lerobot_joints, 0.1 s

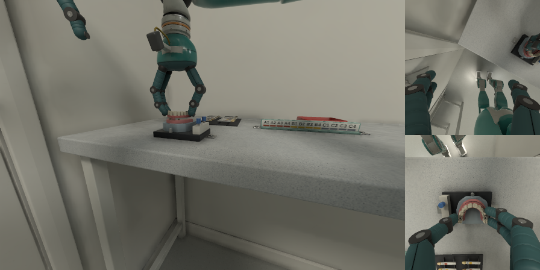R joints 127 39 -79 85 104 -90 6, 516 13 63, -1 2 -100, 39 92 1, 48, tips 0 -34 146, 12 29 146, -12 34 147. L joints 162 -17 111 107 62 100 -146, 452 231 192, 0 0 -100, 0 -100 0, 126, tips 0 75 145, 12 -74 147, -12 -74 147. Torso joints 369. Base. Camera 186 -10 81, 96 -10 -24, -11 -99 0
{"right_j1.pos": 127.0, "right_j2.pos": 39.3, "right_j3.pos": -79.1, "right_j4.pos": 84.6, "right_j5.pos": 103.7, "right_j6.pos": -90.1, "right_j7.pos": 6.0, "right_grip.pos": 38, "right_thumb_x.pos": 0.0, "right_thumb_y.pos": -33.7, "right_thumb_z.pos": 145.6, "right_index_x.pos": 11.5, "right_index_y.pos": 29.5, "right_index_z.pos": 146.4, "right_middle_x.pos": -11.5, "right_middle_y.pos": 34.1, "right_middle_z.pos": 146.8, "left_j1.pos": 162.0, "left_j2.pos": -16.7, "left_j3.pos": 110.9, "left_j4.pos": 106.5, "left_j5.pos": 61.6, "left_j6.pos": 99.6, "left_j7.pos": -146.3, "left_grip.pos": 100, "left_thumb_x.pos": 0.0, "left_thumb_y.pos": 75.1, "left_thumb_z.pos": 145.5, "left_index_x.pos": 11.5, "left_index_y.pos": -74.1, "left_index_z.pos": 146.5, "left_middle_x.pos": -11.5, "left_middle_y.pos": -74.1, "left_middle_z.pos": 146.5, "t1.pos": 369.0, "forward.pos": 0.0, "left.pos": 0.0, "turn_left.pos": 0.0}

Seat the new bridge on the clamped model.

{"right_j1.pos": 126.9, "right_j2.pos": 39.3, "right_j3.pos": -79.0, "right_j4.pos": 84.7, "right_j5.pos": 103.6, "right_j6.pos": -90.0, "right_j7.pos": 6.0, "right_grip.pos": 27, "right_thumb_x.pos": 0.0, "right_thumb_y.pos": -27.2, "right_thumb_z.pos": 144.7, "right_index_x.pos": 11.5, "right_index_y.pos": 23.8, "right_index_z.pos": 145.4, "right_middle_x.pos": -11.5, "right_middle_y.pos": 28.7, "right_middle_z.pos": 146.2, "left_j1.pos": 162.0, "left_j2.pos": -16.7, "left_j3.pos": 110.8, "left_j4.pos": 106.5, "left_j5.pos": 61.6, "left_j6.pos": 99.6, "left_j7.pos": -146.3, "left_grip.pos": 100, "left_thumb_x.pos": 0.0, "left_thumb_y.pos": 75.1, "left_thumb_z.pos": 145.5, "left_index_x.pos": 11.5, "left_index_y.pos": -74.1, "left_index_z.pos": 146.5, "left_middle_x.pos": -11.5, "left_middle_y.pos": -74.1, "left_middle_z.pos": 146.5, "t1.pos": 369.0, "forward.pos": 0.1, "left.pos": 0.0, "turn_left.pos": 0.0}
